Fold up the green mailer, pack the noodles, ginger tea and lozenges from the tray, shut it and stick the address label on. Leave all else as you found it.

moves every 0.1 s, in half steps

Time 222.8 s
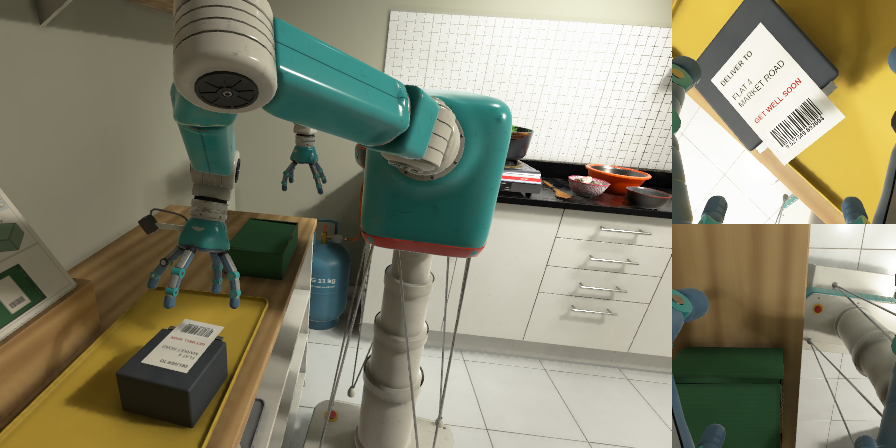C523 R483588532502600501566500425126t500436621i584500618m500584618r430500619e515515593 L451592382491593464402499522126t500581618i568500623m500433623r432500623e477500347

Lt500482507i473500503m500527503r527500503
Lt500493505i496500500m500503500r504500500
Lt500489503i500500499m500500499r500500499
Lt500489501i502500499m500497499r498500499
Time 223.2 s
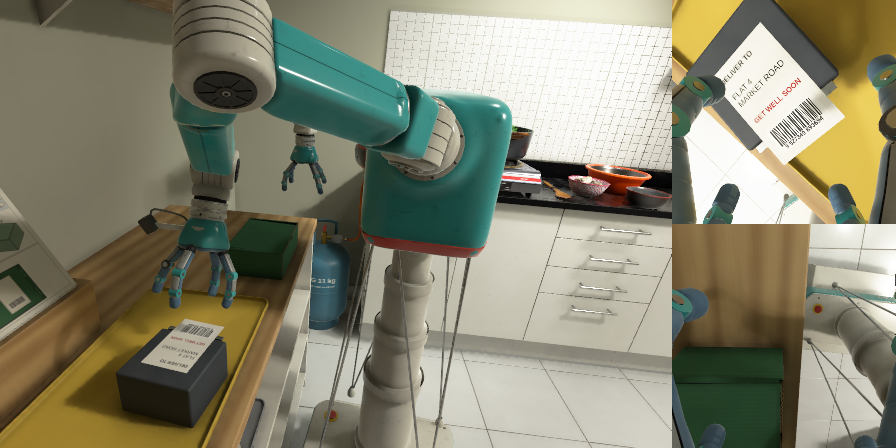C523 R483588532502600501566500425126t500436621i584500618m500584618r430500619e515515593 L451592383491593464402499522113t500570624i557500624m500443625r443500624e476500347

Lt500481503i474500498m500526498r526500498
Lt500467501i452500490m500548490r548500490
Lt500501498i508500499m500492499r492500499
Li520500500m500480500r503500500
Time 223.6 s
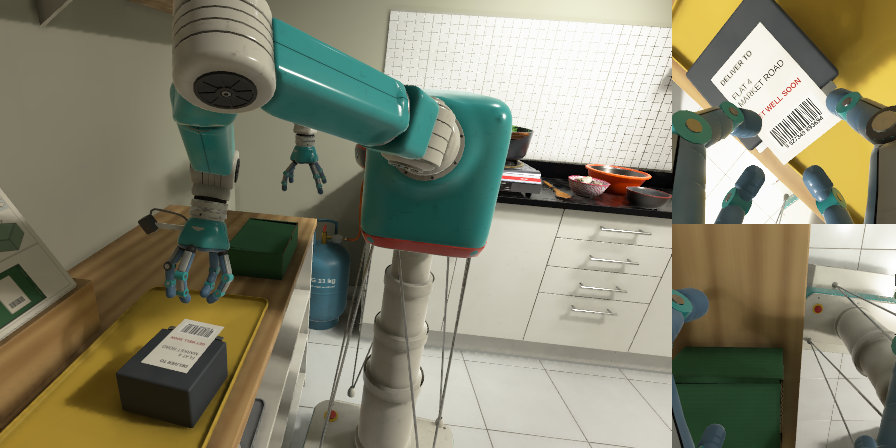C523 R483588532502600501566500425126t500436621i584500618m500584618r430500619e515515593 L451592383491593464402499522059t500544626i528500622m500472622r472500622e476500347

Li520500502m500480502r509500502
Li517500499m500485499r508500503
Li513500499r508500502
Lm500492499r509500501
